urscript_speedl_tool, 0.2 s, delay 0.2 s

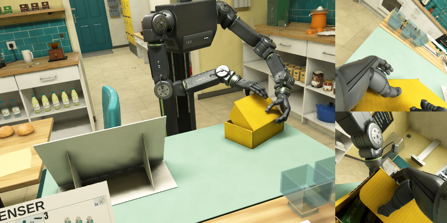R 358 479 1172, 37 86 -36, 62 -51 -60, 74, tips 12 -5 103, 18 82 106, 4 82 105, -11 88 102, -24 86 87. L 398 526 1093, -85 37 -38, -53 -50 68, 45, tips 13 -11 104, 17 -68 105, 4 -68 105, -11 -68 102, -23 -70 92. Base. Camera 636, -4 39 92, 99 11 0

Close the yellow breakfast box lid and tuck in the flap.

speedl(in_tool([0.003, -0.020, -0.054, -0.18, -0.02, 0.03]), a=5) # right
rq_move(40) # right
set_thumb([0.000, 0.000, 0.000]) # right
set_index([0.000, 0.000, 0.000]) # right
set_middle([0.000, 0.000, 0.000]) # right
set_ring([0.000, -0.012, 0.000]) # right
set_little([0.000, -0.008, 0.005]) # right
speedl(in_tool([0.000, 0.000, 0.000, 0.00, 0.00, 0.00]), a=5) # left
rq_move(113) # left
set_thumb([0.000, 0.000, 0.000]) # left
set_index([0.000, 0.000, 0.000]) # left
set_middle([0.000, 0.000, 0.000]) # left
set_ring([0.000, 0.000, 0.000]) # left
set_little([0.000, 0.000, 0.000]) # left
set_base([0.000, 0.000, 0.00])
